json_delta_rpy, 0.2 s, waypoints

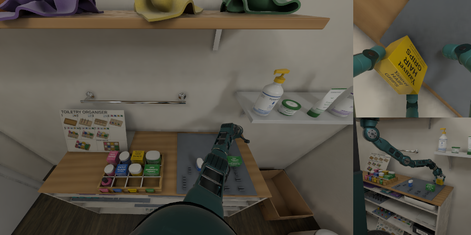R 691 -288 65, 40 -6 -91, -31 93 -20, 82, tips 0 -49 153, 47 27 153, -39 22 153. Base. Head 8 44. Camera 112 11 765, 71 10 -69, 14 -99 0

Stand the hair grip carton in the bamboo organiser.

{"arm": {"position": {"x": -8.8, "y": 12.8, "z": 16.9}, "rotation": {"roll": -0.5, "pitch": -0.1, "yaw": 1.0}, "grip": 0.46, "thumb": {"thumb_x": 0.0, "thumb_y": 8.6, "thumb_z": -1.0}, "index": {"index_x": -0.4, "index_y": -0.1, "index_z": 0.0}, "middle": {"middle_x": 10.4, "middle_y": -5.7, "middle_z": -2.1}}}
